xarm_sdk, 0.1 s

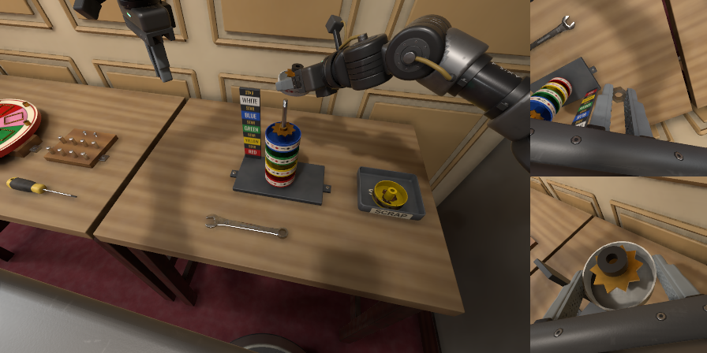R 695 95 250, 52 67 -53, 77 -63 -3, 83. L 538 344 317, 0 0 -100, 59 80 0, 16. Base. Head 15 50. Camera 125 20 567, 62 16 -77, 26 -97 0
right.set_servo_cartesian([695.4, 95.3, 250.2, -176.3, -57.7, 47.6])
right.set_gripper_position(643)
left.set_servo_cartesian([538.2, 344.4, 316.8, 179.9, -0.2, 143.5])
left.set_gripper_position(124)
base.move(0.0, 0.0, 0.0)
head.move(14.9, 50.2)

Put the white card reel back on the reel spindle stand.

right.set_servo_cartesian([668.7, 94.8, 279.1, -176.5, -57.0, 45.8])
right.set_gripper_position(620)
left.set_servo_cartesian([538.0, 344.2, 317.0, 179.8, -0.2, 143.5])
left.set_gripper_position(0)
